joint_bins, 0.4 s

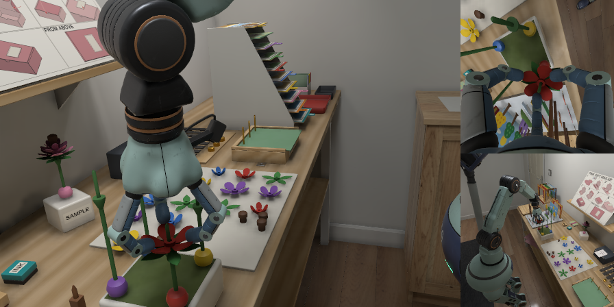R joints -38 30 96 -20 50 -76, 431 289 960, 11 -14 -98, -59 79 -18, 46, tips 0 -32 134, 27 15 133, -27 15 133. Torso joints 284. Base. Camera 191 677 1236, 34 -87 -36, -94 -33 -7

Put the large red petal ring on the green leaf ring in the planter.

128 127 128 128 129 127 92 128 126 130 133 131 132 122 131 132 128 128 128 128
